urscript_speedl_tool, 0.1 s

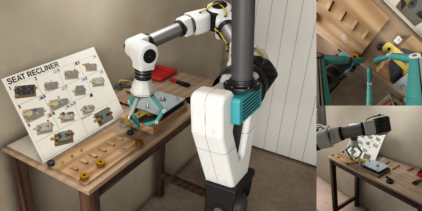R -58 674 1162, -5 100 -4, 43 6 90, 26, tips 0 -19 168, 17 10 167, -16 10 167. Base. Camera 708, 0 44 90, 100 -1 0

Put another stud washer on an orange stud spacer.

speedl(in_tool([0.027, -0.204, 0.073, 0.09, 0.07, 0.00]), a=5)
rq_move(217)
set_thumb([0.000, 0.000, 0.000])
set_index([0.000, 0.000, 0.000])
set_middle([0.000, 0.000, 0.000])
set_base([0.000, 0.000, 0.00])
